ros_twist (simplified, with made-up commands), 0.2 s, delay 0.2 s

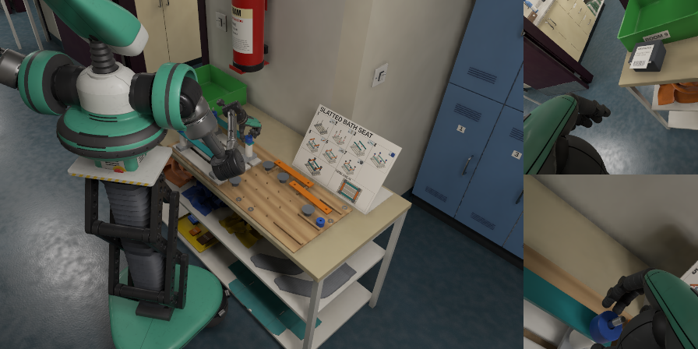R 472 -320 139, 2 3 -100, 79 -61 0, 43, tips 15 18 125, 24 76 126, 6 76 125, -10 39 65, -22 39 59. L 328 378 331, 0 0 -100, -100 -1 0, 96, tips 15 12 123, 21 -106 124, 4 -106 125, -13 -107 122, -28 -104 102. Base. Camera -1022 -634 1220, 75 13 -65, 18 -98 2

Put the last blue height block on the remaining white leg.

right_twist: {linear: {x: -0.110, y: -0.119, z: 0.016}, angular: {x: 0.03, y: 0.02, z: -0.43}}
right_gripper: {position: 0.044}
right_thumb: {thumb_x: 0.000, thumb_y: 0.000, thumb_z: 0.000}
right_index: {index_x: 0.000, index_y: 0.000, index_z: 0.000}
right_middle: {middle_x: 0.000, middle_y: 0.000, middle_z: 0.000}
right_ring: {ring_x: 0.000, ring_y: 0.000, ring_z: 0.000}
right_little: {little_x: 0.000, little_y: 0.000, little_z: 0.000}
left_twist: {linear: {x: 0.000, y: 0.000, z: 0.000}, angular: {x: 0.00, y: 0.00, z: 0.00}}
left_gripper: {position: 0.096}
left_thumb: {thumb_x: 0.000, thumb_y: 0.000, thumb_z: 0.000}
left_index: {index_x: 0.000, index_y: 0.000, index_z: 0.000}
left_middle: {middle_x: 0.000, middle_y: 0.000, middle_z: 0.000}
left_ring: {ring_x: 0.000, ring_y: 0.000, ring_z: 0.000}
left_little: {little_x: 0.000, little_y: 0.000, little_z: 0.000}
cmd_vel: {linear: {x: 0.000, y: 0.000}, angular: {z: 0.00}}
